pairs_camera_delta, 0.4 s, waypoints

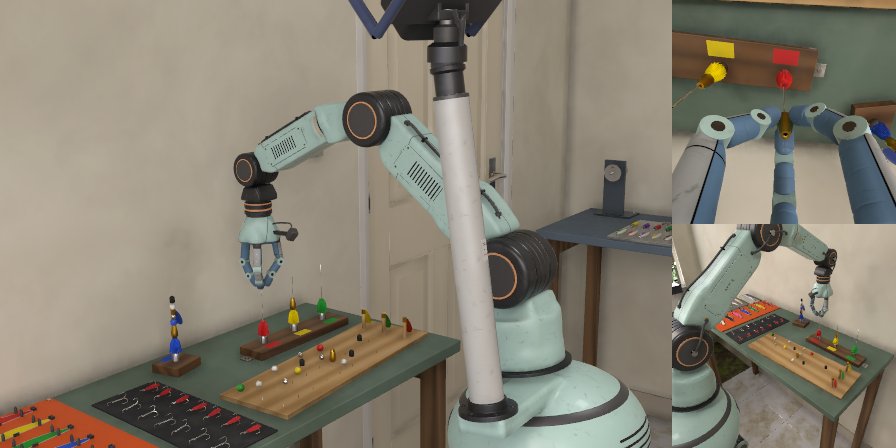R -165 126 1836, 2 98 21, -89 12 -43, 10, tips 0 -12 147, 11 7 147, -12 7 146. Base. Camera 679, -2 -98 -22

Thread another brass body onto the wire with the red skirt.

position x=+1 y=+53 z=+12 rotation rx=+0.1 ry=-0.1 rz=+0.0 grip=-10 thumb thumb_x=+0 thumb_y=+7 thumb_z=-3 index index_x=-9 index_y=-6 index_z=-5 middle middle_x=+7 middle_y=-4 middle_z=-3 | base forward=+0 left=+0 turn_left=+0.0
